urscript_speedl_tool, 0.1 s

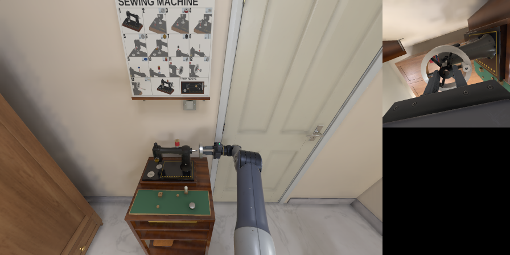R 80 594 653, -100 1 1, 1 100 0, 34. Base. Head 0 32. Camera 810, 0 53 85, 100 0 0

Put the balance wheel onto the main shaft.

speedl(in_tool([-0.011, 0.001, 0.015, 0.00, 0.00, 0.00]), a=5)
rq_move(254)
set_base([0.000, 0.000, 0.00])
set_head([0.00, 0.00])
